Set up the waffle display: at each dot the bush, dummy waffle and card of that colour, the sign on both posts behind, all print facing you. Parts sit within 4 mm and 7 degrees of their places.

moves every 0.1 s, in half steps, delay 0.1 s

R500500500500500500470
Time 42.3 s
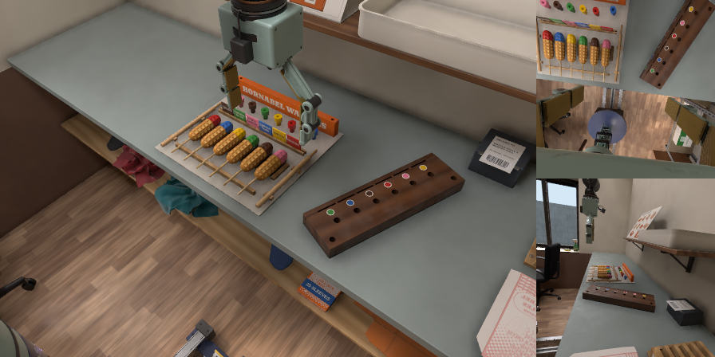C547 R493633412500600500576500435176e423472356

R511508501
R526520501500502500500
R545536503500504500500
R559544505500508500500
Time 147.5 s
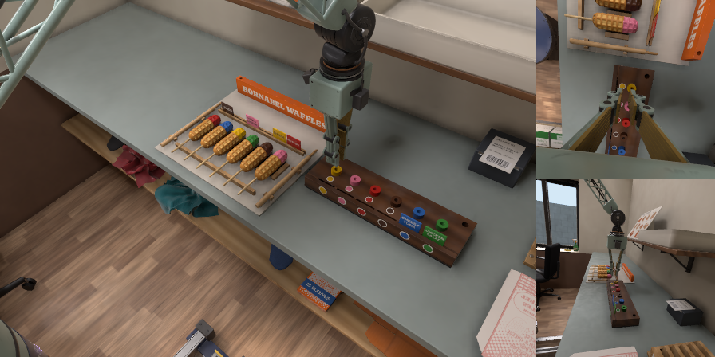C547 R527678438501600499565500576015e458514384

R422502579
R422502579
R424504580
R424502580
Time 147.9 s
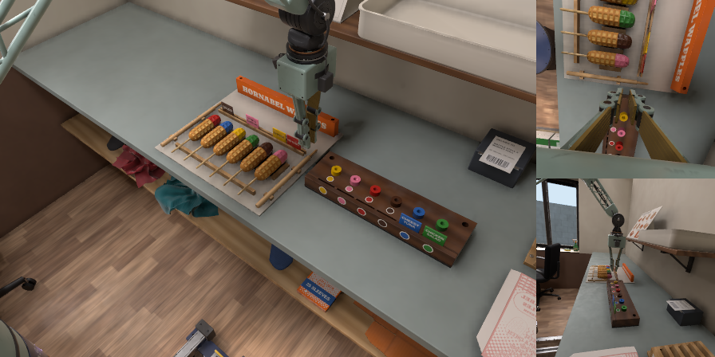C547 R511679455501600499565500576015e449513395

R422500579
R422502579
R422502579
R424502580
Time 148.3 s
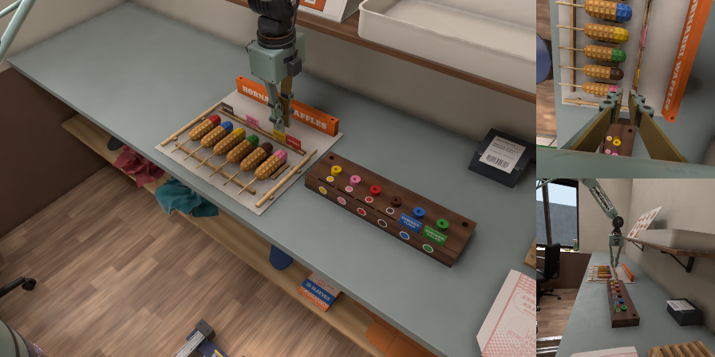C547 R494679472501600499565500576015e439515405

R424500580
R424502580
R422504579
R424504580
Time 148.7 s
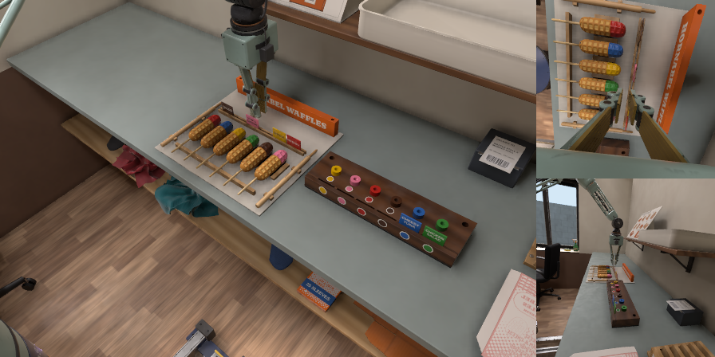C547 R478679490501600499565500576015e429518416

R424504580
R424506580
R426510576
R438520564
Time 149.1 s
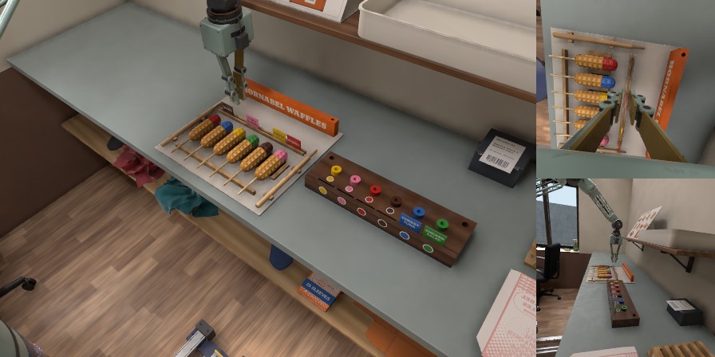C547 R462681507501600499565500576015e419523425

R453526551
R473530530
R488530512
R499516502
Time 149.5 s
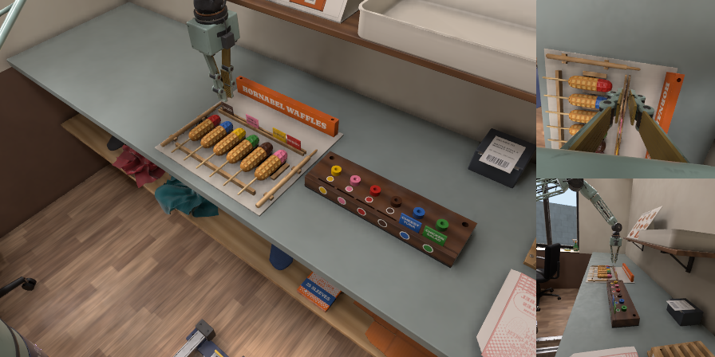C547 R455686514501600499564501576015e415529431

hold
hold
R500500500
hold
